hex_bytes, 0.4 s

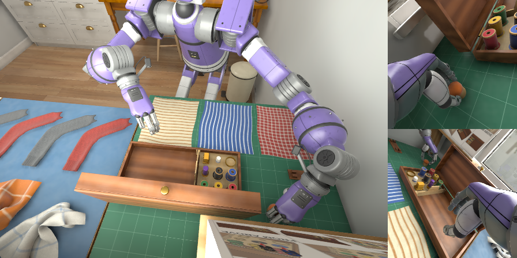R -143 476 362, 8 99 -15, 48 -17 -86, 35, tips 15 22 124, 23 72 126, 6 72 125, -10 40 66. L 247 586 120, -2 100 -3, 72 4 69, 30, tips 15 -23 124, 24 -68 125, 7 -67 125, -10 -40 61. Base. Camera 1379, 0 81 59, 100 0 0

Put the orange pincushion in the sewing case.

800800800800800800A328008008008008008008008008008008008008448206FA800800800D748008008008008008008008008008007F37D8800800800
